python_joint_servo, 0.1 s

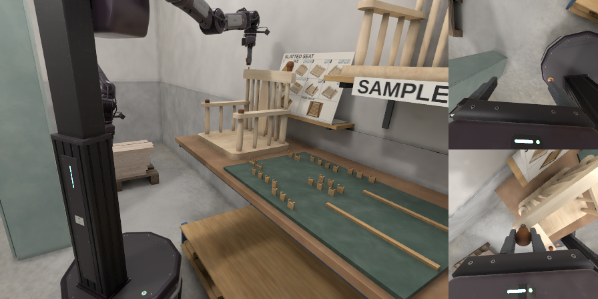R joints 67 6 0 37 7 -103 53, 713 -295 1183, 1 0 -100, -91 -42 -1, 30. L joints 44 43 -124 93 -33 -45 119, 187 269 758, -1 23 -97, -29 -93 -22, 110. Torso joints 925. Base. Camera -656 -798 1162, 86 40 -32, 43 -90 3
right.servo_j([1.171, 0.097, 0.007, 0.640, 0.128, -1.799, 0.925])
right.gripper.move(0.030)
left.servo_j([0.767, 0.747, -2.161, 1.625, -0.582, -0.777, 2.073])
left.gripper.move(0.110)
torso.move(0.925)
base.move(0.000, 0.000, 0.000)

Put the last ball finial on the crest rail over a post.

right.servo_j([1.161, 0.097, 0.003, 0.642, 0.129, -1.786, 0.926])
right.gripper.move(0.000)
